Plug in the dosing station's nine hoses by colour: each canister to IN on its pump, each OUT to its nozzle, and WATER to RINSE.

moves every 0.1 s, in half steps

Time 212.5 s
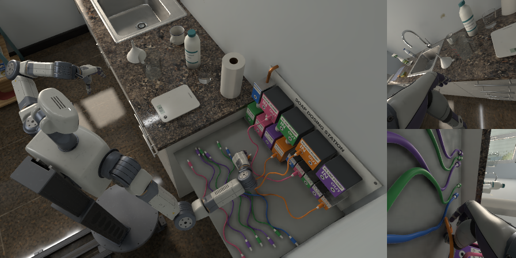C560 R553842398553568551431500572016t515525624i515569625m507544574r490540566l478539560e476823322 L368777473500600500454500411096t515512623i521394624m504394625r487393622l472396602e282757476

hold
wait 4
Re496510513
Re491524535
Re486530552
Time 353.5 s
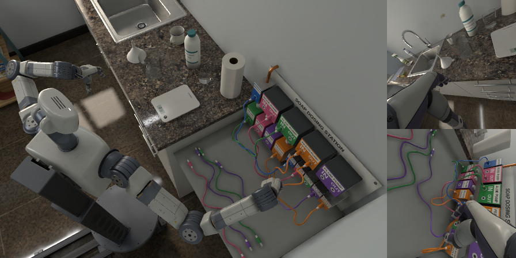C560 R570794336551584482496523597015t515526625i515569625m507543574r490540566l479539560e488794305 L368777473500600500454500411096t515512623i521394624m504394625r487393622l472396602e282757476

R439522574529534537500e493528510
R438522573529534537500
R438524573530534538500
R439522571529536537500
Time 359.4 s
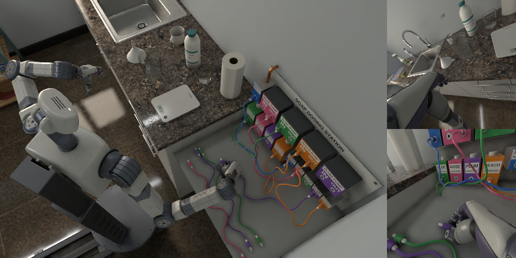C560 R525841392462573558583499555005t517532625i516561626m507543574r490540566l478539559e452839328 L368777473500600500454500411096t515512623i521394624m504394625r487393622l472396602e282757476

Rt498504499i500496499
Rt499511497i502489497m500500499r500500499l501500499
R499490499t500519493i503481493m500500497r500500497l501500497
R494462497499500499500t501524491i504477491
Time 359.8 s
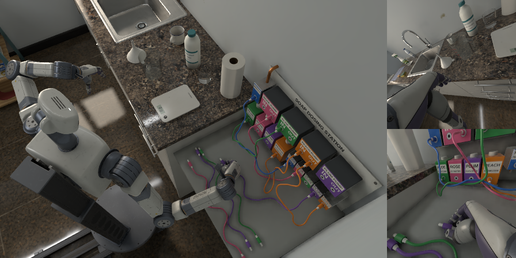C560 R525840391462573557583500555002t516535625i516559626m507543573r490540564l479539557e452839328 L368777473500600500454500411096t515512623i521394624m504394625r487393622l472396602e282757476

R486434485498508487500t500520493i503481493m500500497r500500497
R473422468493518472500t500513496i502486496m500500497r500500497l501500498
R479422452492530464500t500511496i501488496m500500497l501501498
R509426441495542466500t501512496i502487496m500500497r500500497l500501498e460510494
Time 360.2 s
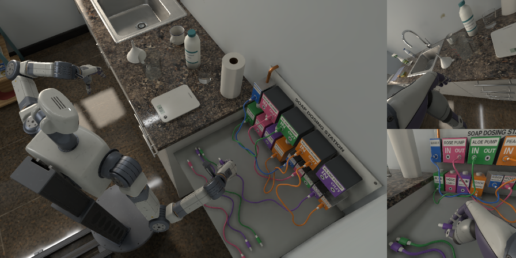C560 R522825384486580558589485542002t515534625i516560626m507543569r490540561l479540555e447839323 L368777473500600500454500411096t515512623i521394624m504394625r487393622l472396602e282757476

R543434434500550473500t501514496i502485495m500500497r500500497l500500498
R565442430505552480500t502517495i503484494m500500497l500500498
R575446425509554484500t502519494i503482493m500500497r500501498l500501498
R580446419511556488500t502521492i504480492m500500497
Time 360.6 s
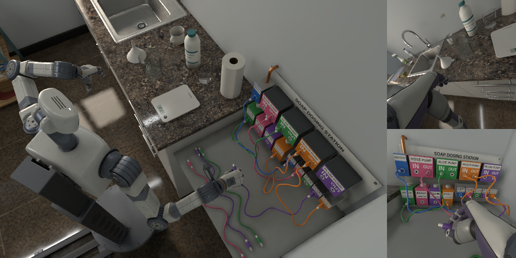C560 R537813369519578560596472506002t515535625i516559626m507544565r490540558l479540552e446840326 L368777473500600500454500411096t515512623i521394624m504394625r487393622l472396602e282757476

R580448416511556491500t502523491i504478491r500501499l500501499
R583452413511556494500m500501498r500501499l500501499
R584456412514554496500t502522492
R583456410514554499500t506520492i495479490r499501499
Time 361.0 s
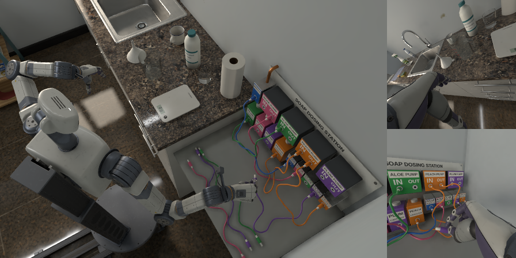C560 R554803351544572554590469468000t513548621i523546622m507545563r490541557l478542551e454839330 L368777473500600500454500411096t515512623i521394624m504394625r487393622l472396602e282757476

R583460410514554502500t504510496i496491496r499501499
R584462409513556506500r499501499
R569470425512546508500t505493505i497506504m499499511r500499510l501497508
R537484461506526505500t505494504i497505503
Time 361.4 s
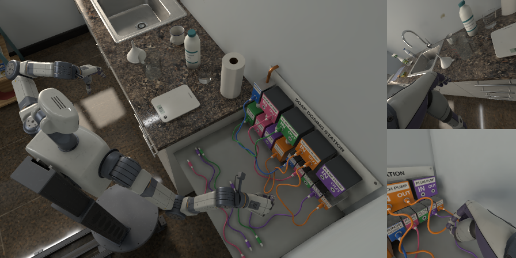C560 R568796335557569544576476439000t509547621i519547623m507544565r490541558l478541553e468833334 L368777473500600500454500411096t515512623i521394624m504394625r487393622l472396602e282757476

R512496489t506496503i498504502
Rt507503500i500496499m500500502r500500502
R499500501t507503500i500497499m500500497r500500498l501500498
R489510503500492500500t507499500i500501500
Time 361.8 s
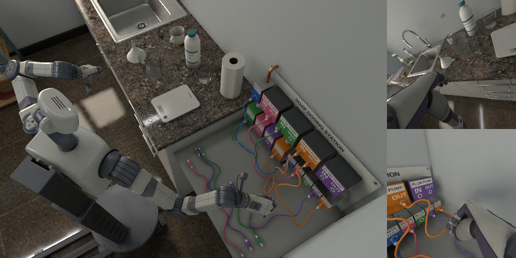C560 R569795333558569542574477436000t508546622i518547624m506543572r490540565l479539558e469832335 L368777473500600500454500411096t515512623i521394624m504394625r487393622l472396602e282757476

R474526511500482503500t506489501i499511501m500500499r500500499l500500499
R453544520499468504500t506480502i499520502m500500503r500500502l500500501
R436556526499458504500t505479502i498521502
R427562528500450506500t502487501l500500501
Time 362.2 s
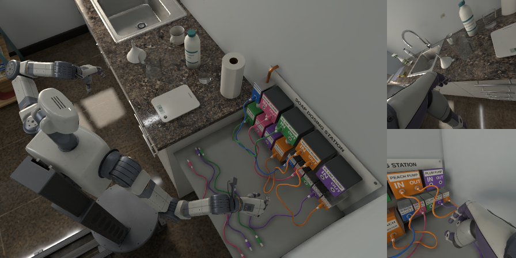C560 R558805338545571554587479455013t513527624i516567626m506543574r490540566l479539559e461836332 L368777473500600500454500411096t515512623i521394624m504394625r487393622l472396602e282757476

R427562528499446507500l500500501
R431558529499444510500
R438552530498446511500t501500500
R447546533498446511500i499500500
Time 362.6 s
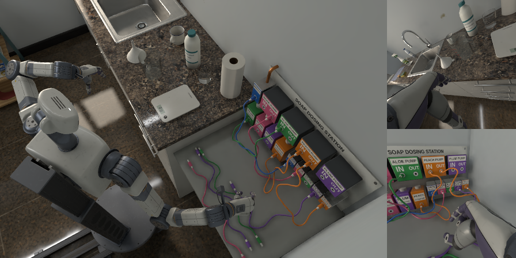C560 R545815344521573565598484486017t514524624i516569626m506543574r490540566l479539559e451839326 L368777473500600500454500411096t515512623i521394624m504394625r487393622l472396602e282757476

R452542535499446513500
R461536535499446513500
R465534536499446516500
R471532536499448516500
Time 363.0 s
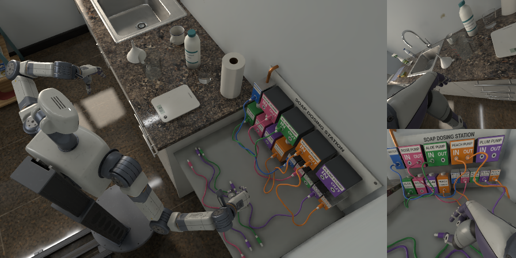C560 R534824353485574566596494528017t515525624i515570626m506543574r490540566l479539559e451837320 L368777473500600500454500411096t515512623i521394624m504394625r487393622l472396602e282757476

R475532534498450514500
R487540529499464510500
R503554521500480506500
R508546512500492503500
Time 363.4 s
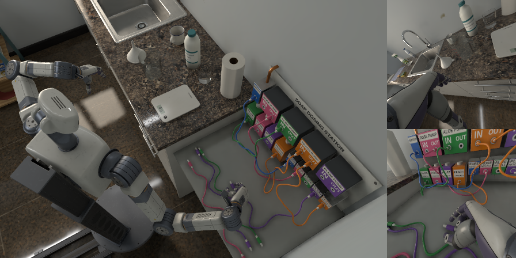C560 R532831357467573560588500548017t515525624i515570626m506543574r490540566l479539559e455835319 L368777473500600500454500411096t515512623i521394624m504394625r487393622l472396602e282757476

hold
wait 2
R500500500
hold
hold
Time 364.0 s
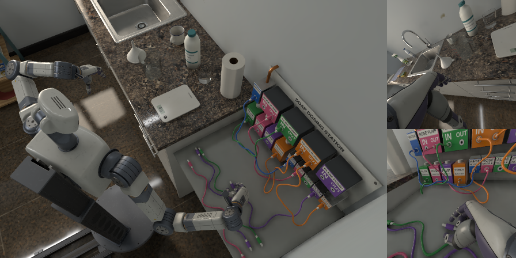C560 R532834358466573560587500549017t515525624i515570626m506543574r490540566l479539559e455835319 L368777473500600500454500411096t515512623i521394624m504394625r487393622l472396602e282757476

hold
R507514504501506501500
R515528508503510500500
R516536509
R512532505500504500500
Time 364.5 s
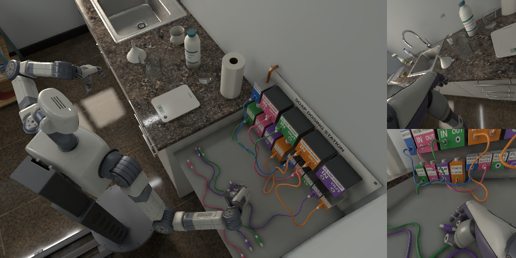C560 R535839359469572562589500545017t515525624i515570626m506543574r490540566l479539559e454836321 L368777473500600500454500411096t515512623i521394624m504394625r487393622l472396602e282757476

R506522503
R501514501
hold
hold
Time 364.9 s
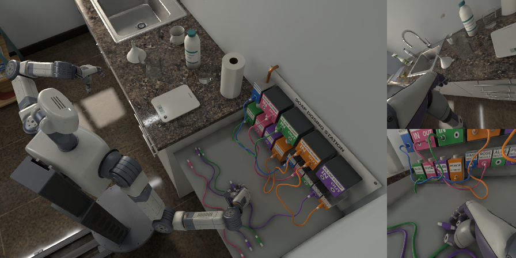C560 R535841359469572562590500544016t515525624i515570626m506543574r490540566l479539559e453836322 L368777473500600500454500411096t515512623i521394624m504394625r487393622l472396602e282757476

Ri500499500
Rt500501500l500501500
Ri500498499
Rl500501501
Rt499501501i499498499
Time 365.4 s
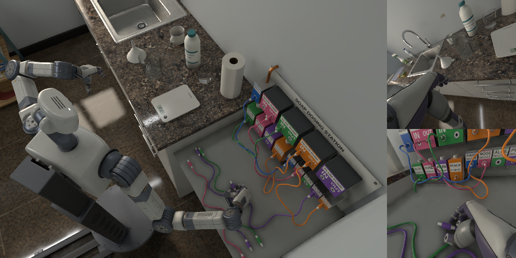C560 R535842359469572562590500544015t516525624i516568625m506543574r490540566l479539559e453836322 L368777473500600500454500411096t515512623i521394624m504394625r487393622l472396602e282757476

Ri499500500
hold
Rt499500500i500501500
hold
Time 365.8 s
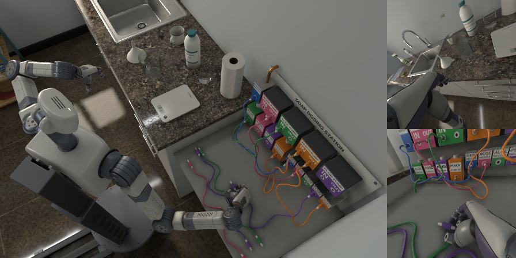C560 R535841359469572562590500544015t516526625i515568625m506543574r490540566l479540560e453836321 L368777473500600500454500411096t515512623i521394624m504394625r487393622l472396602e282757476

Rt499507499i500496500l500499500
R501506501
hold
R501506501t499504500i500495500
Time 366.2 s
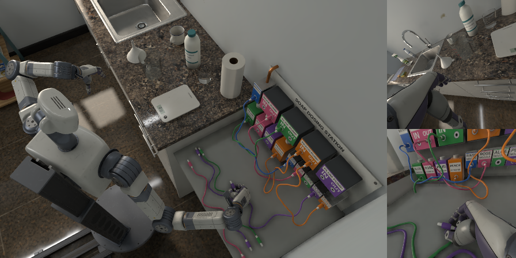C560 R536842360470572562590500544007t516532624i515565625m506543574r490540566l479539560e453836322 L367777473500600500454500411096t515512623i521394624m504394625r487393622l472396602e282757476

Rt499504500
Ri500495500
Rt499505500i501494500
Rt499501499i500498499
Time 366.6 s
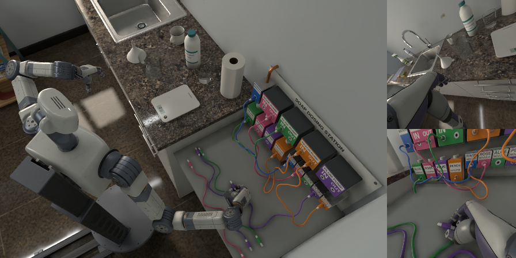C560 R536841360470572562590499544004t516534625i516562626m506543574r490540566l479539560e453836322 L367777473500600500454500411096t515512623i521394624m504394625r487393622l472396602e282757476

R499508501t499509497i501490497m500500499r500500499l500501499
R499510501t500518494i502482494m500500497r500500497l501500497
Rt501523492i504478492
R499512501m500500497r500500497l501500497
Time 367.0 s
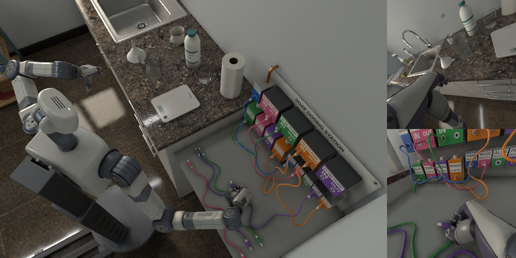C560 R536842360470572562590499544002t517535624i516560626m506544572r490540564l479539557e453836322 L367777473500600500454500411096t515512623i521394624m504394625r487393622l472396602e282757476

R499496501m500500497r500500497l501500497
R499464501m500500497
R494430497498502496500m500500497r500500497l500500498
R480408490495504485500t500515495i500485494m500500497r500500497l500500498e501496493
